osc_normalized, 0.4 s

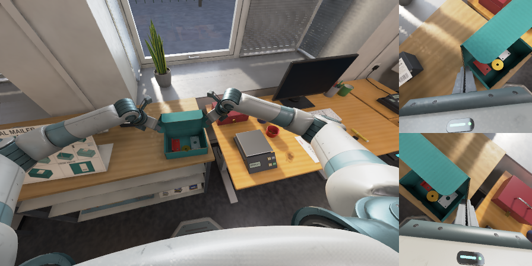R 652 -143 166, 38 23 -89, 57 -82 3, 2. L 652 141 164, 39 -22 -90, -55 -84 -3, 2. Base. Head -9 52. Camera 131 -11 756, 61 -9 -79, -15 -99 0

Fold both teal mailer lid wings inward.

[-0.061, 0.068, -0.020, 0.034, -0.081, -0.377, 1.00, -0.058, -0.069, -0.017, -0.022, -0.074, 0.382, 1.00, 0.000, 0.000, 0.000, 0.000, 0.000]
